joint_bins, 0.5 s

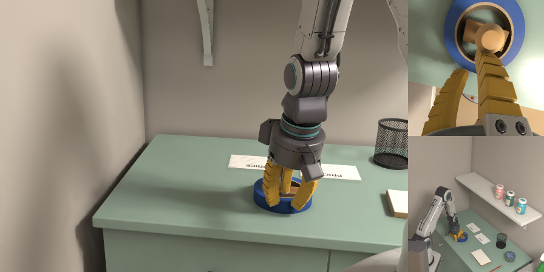R joints 22 40 126 1 -7, 426 -146 28, 20 -8 -98, -25 -97 3, 27. Torso joints 539. Camera -46 380 401, 76 -55 -34, -59 -81 0

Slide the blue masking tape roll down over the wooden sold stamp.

128 67 135 182 128 170 128
